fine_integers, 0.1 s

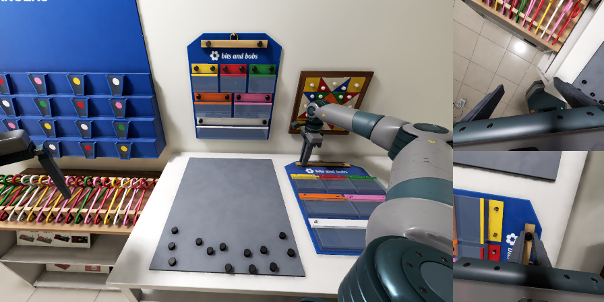R 490 -756 828, 0 0 -100, 80 -60 0, 18. L 608 155 1018, 0 0 -100, 0 -100 0, 128. Base. Head -35 33. Camera 128 -54 1344, 69 -48 -55, -57 -82 0
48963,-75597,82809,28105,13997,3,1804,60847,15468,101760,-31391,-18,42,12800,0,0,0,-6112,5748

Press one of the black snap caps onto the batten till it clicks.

48952,-75596,82984,28111,14008,-20,20,60827,15531,101796,-31410,-21,14,12800,-2,1,3,-6091,5763
